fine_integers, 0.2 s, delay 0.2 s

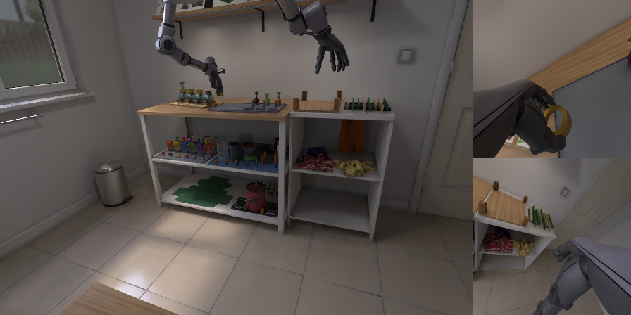R 354 -517 1131, 0 0 -100, 100 0 0, 96, tips 15 -12 123, 26 105 124, 5 106 125, -16 106 122, -40 102 103. L 298 346 969, 1 -1 -100, -64 -77 0, 52, tips 14 -13 124, 24 -80 125, 5 -79 125, -12 -42 56, -28 -40 51. Base. Camera -549 -1259 1206, 48 80 -37, 85 -53 -6
35363,-51710,113104,-22201,-22217,-12,9600,1502,-1206,12306,2592,10543,12444,500,10634,12532,-1610,10619,12174,-3972,10202,10318,29777,34636,96913,29482,-10683,192,5167,1424,-1308,12439,2351,-8022,12532,500,-7928,12501,-1170,-4219,5621,-2764,-3963,5070,0,0,0

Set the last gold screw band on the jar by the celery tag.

35365,-51703,113104,-22204,-22217,3,9600,1499,-1201,12307,2592,10539,12445,500,10631,12533,-1610,10615,12175,-3972,10200,10320,29971,42007,98972,31446,-199,-21,3722,1618,-3159,12219,2260,-7162,12458,500,-7175,12364,-1153,-4181,5644,-2731,-3931,5147,-8,2,1
